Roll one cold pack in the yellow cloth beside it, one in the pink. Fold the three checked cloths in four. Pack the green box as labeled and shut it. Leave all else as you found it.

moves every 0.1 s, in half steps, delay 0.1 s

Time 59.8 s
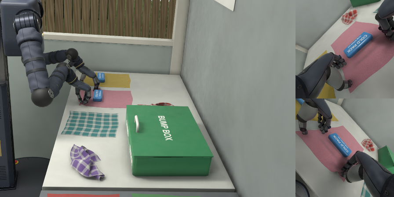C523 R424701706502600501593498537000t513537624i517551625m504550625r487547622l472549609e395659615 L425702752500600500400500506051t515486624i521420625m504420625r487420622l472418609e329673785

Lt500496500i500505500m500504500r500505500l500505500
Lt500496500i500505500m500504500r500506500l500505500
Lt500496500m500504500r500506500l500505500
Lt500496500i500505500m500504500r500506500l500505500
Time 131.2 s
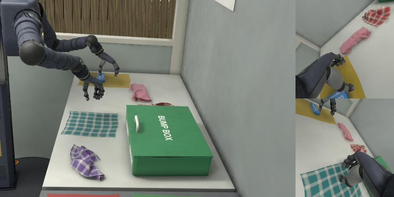C523 R441678667500600500570500571029t515525624i521569626m504569625r487569621l473571609e396600581 L450685774500600500400500492077t515499624i521407625m504407625r487407622l472405607e361658814

R499498496501474499500 L469524511
R497500494500476500500 L473528510
R496500496500478500500 L477532509
R496500496500478500500 L483534506
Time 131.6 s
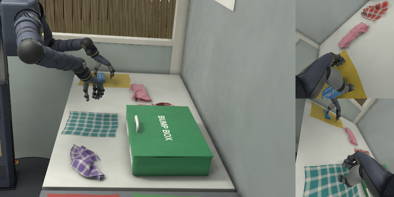C523 R440678666500600500556500583029t515525624i521569626m504569625r487569621l473571609e395598580 L443690777500600500400500492077t515499624i521407625m504407625r487407622l472405607e353658817

R497500497500480500500 L486532503
R499500499500484500500 L492526503
R499500499500488500500 L496520501
hold
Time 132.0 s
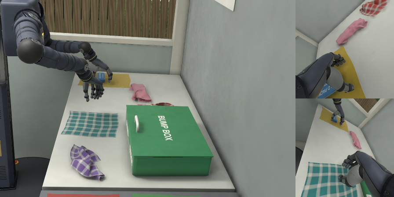C523 R440678666500600500544500590029t515525624i521569626m504569625r487569621l473571609e395598580 L441696777500600500400500492077t515499624i521407625m504407625r487407622l472405607e348659817

L500504500
hold
hold
L500502500
L500508500
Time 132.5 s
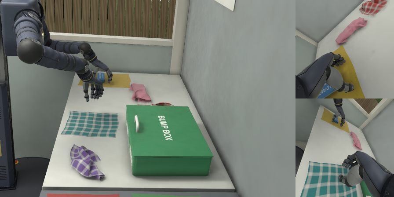C523 R439678666500600500543500590029t515525624i521569626m504569625r487569621l473571609e395598580 L441697777500600500400500492077t515499624i521407625m504407625r487407622l472405607e348659817

L499512499
L500514500
L500514500
L500512500
